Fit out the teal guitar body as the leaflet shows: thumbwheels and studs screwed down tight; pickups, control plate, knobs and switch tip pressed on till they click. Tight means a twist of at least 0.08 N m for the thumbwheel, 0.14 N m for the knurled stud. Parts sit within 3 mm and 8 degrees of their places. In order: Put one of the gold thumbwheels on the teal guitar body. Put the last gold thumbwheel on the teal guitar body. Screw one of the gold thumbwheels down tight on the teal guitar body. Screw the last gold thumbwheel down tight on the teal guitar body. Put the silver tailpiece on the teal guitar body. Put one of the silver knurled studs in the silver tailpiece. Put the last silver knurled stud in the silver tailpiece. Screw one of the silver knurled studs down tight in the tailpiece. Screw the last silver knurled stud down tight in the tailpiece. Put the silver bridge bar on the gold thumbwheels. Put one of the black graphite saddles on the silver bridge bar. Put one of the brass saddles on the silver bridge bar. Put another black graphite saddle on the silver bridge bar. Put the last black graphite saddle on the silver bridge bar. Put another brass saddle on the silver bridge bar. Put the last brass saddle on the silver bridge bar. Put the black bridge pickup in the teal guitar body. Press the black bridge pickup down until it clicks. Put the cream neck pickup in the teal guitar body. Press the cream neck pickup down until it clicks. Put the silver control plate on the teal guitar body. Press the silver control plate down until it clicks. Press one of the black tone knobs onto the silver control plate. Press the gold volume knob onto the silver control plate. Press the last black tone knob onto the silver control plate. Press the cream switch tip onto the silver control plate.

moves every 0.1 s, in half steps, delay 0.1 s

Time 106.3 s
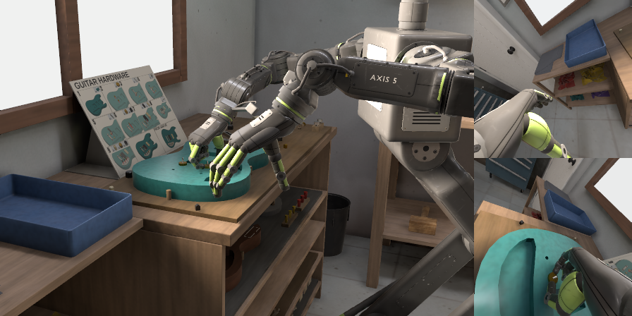C517 R480611587502600499410501457007t517531606i518562607m506545563r490542556l478542551e529555668 L504575466499600500599501514096t515512623i521394624m504394625r487393622l472396602e599533439

R500500500502612500500
R500498500502616502500
R500498500502618500500e471528395
R500500500502618500500e474512394
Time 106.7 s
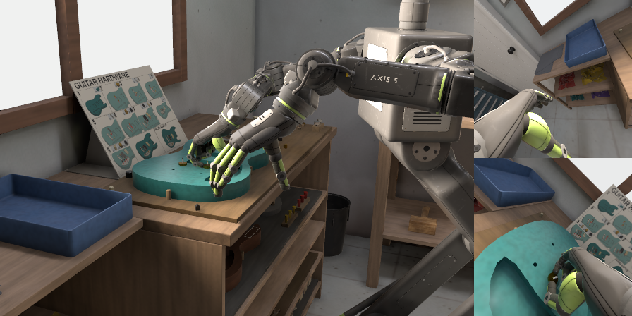C517 R480611587501600499407501537007t517531606i518562607m506545563r490542556l478542551e523562650 L504575466499600500599501514096t515512623i521394624m504394625r487393622l472396602e599533439

R500500500502618500500e473482398
R502498500502618500500e470442405
R502498502502618498500
R502496502502606498500
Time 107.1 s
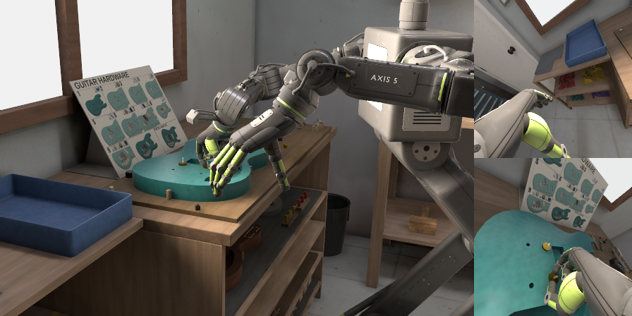C517 R480611587500600499468501595007t517532605i518562607m506545563r490542556l478542551e517553630 L504575466499600500599501514096t515512623i521394624m504394625r487393622l472396602e599533439

R502496502502584500500
R499496504500554500500
hold
R501496504
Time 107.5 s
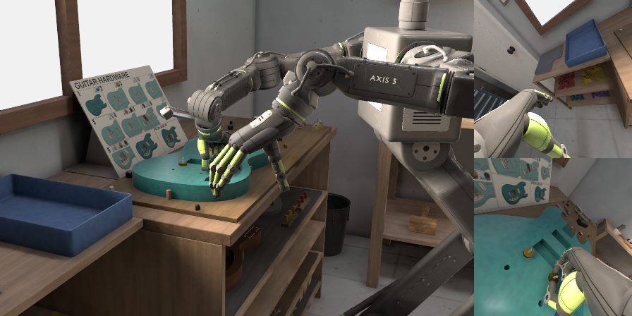C517 R480611587500600500521500598007t517532606i518562607m506545563r490542556l478542551e517549623 L504576466499600500599501514096t515512623i521394624m504394625r487393622l472396602e598533439

hold
hold
R501498504500498500500t501502499i501496498e498488498
R501498504500492500500t499500500i500499500e498480502
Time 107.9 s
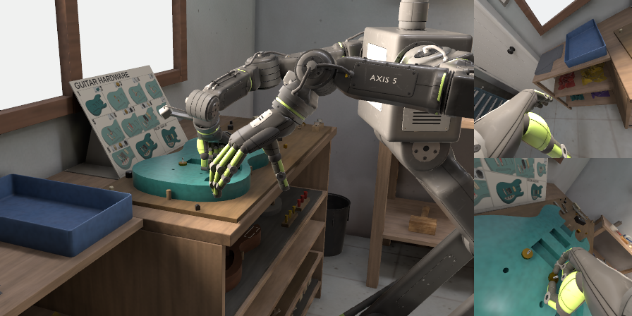C517 R480611587500600500521500598007t517532606i518562607m506545563r490542556l478542551e516548623 L504575466499600500599501514096t515512623i521394624m504394625r487393622l472396602e599533439

R499498506500474500500t500498500i500502500
R499498506500452498500t500496500i500504500
R499498506500420498500i500503500
R499498504500396500500e498468560
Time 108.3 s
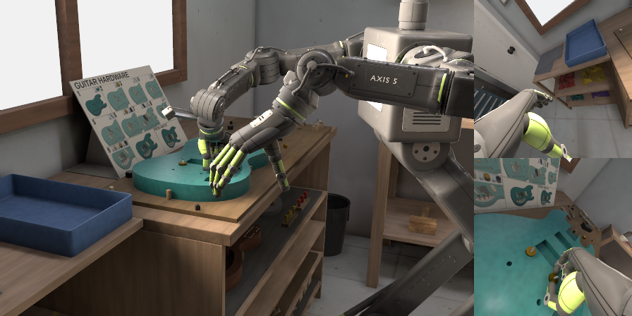C517 R480611587501600500494500600011t517529606i518565607m506545563r490542556l478542551e516544628 L504575466499600500599501514096t515512623i521394624m504394625r487393622l472396602e599533439

R499498504500386500500t499499500
R500498502500384500500e506458577
R500498502500384500500
R500496500500384500500
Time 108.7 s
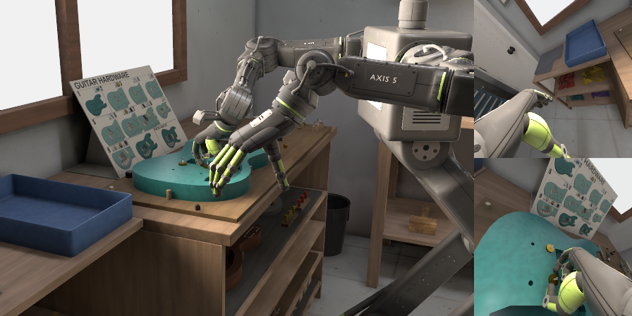C517 R479612587501600500421501561014t517527606i518566608m506545563r490542556l478542551e517536645 L504576466499600500599501514096t515512623i521394624m504394625r487393622l472396602e599534439

R500496500498382500500e528474594
R500498500498384500500
R498496502498392500500m500499504r500500503l500499501e530474566
R500498500498402500500t501500500i500501500
